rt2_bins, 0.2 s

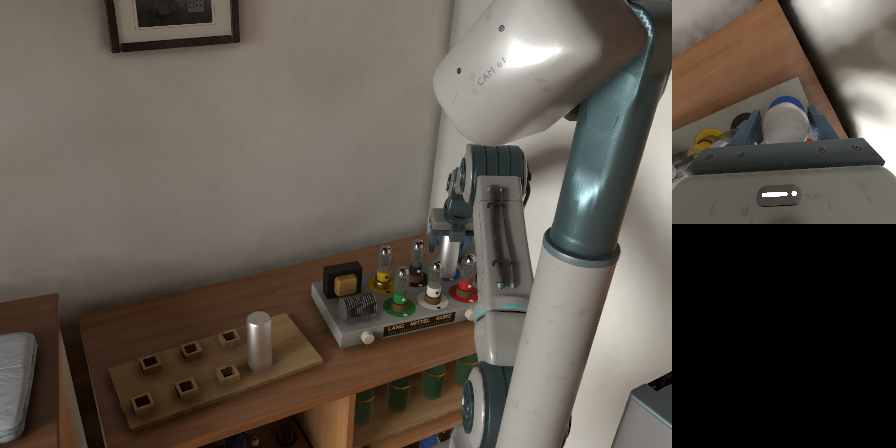R 671 -412 112, 33 -18 -93, -46 -89 0, 67. Base. Camera -322 501 921, 74 -45 -50, -50 -87 3

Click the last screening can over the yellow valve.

0 126 128 135 128 128 128 101 128 128 128
